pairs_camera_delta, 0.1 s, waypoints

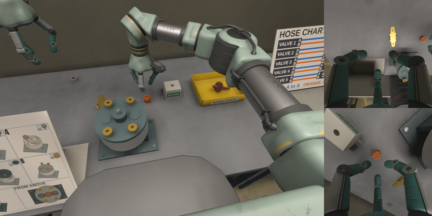R -75 -99 657, 0 62 79, -89 36 -28, 37, tips 0 -27 146, 23 13 146, -23 13 146. L -372 -168 481, 0 61 79, 76 -52 40, 59, tips 0 37 147, 33 -19 147, -32 -19 147. Camera 568, 0 -61 -79

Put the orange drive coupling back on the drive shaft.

R: position x=+0 y=+30 z=+44 rotation rx=+0.4 ry=+0.8 rz=+1.1 grip=-1 thumb thumb_x=+0 thumb_y=+0 thumb_z=+0 index index_x=+0 index_y=+0 index_z=+0 middle middle_x=+0 middle_y=+0 middle_z=+0 | L: position x=+0 y=+0 z=+0 rotation rx=+0.1 ry=+0.2 rz=+0.4 grip=+1 index index_x=+0 index_y=+0 index_z=+0 middle middle_x=+0 middle_y=+0 middle_z=+0
